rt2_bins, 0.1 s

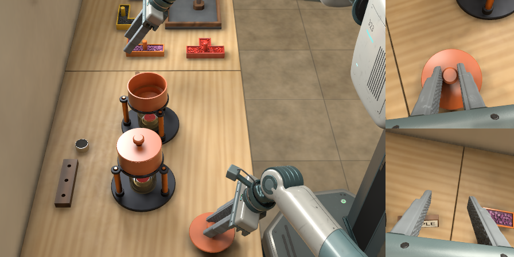R 725 -410 141, 58 -5 -82, -9 -100 0, 64. L 568 241 60, 52 -19 -83, -35 -94 0, 27. Base. Camera 713 888 1122, -10 -67 -73, -99 14 1

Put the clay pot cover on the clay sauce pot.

0 128 128 128 128 128 128 127 130 122 146 128 127 126 213 128 128 128
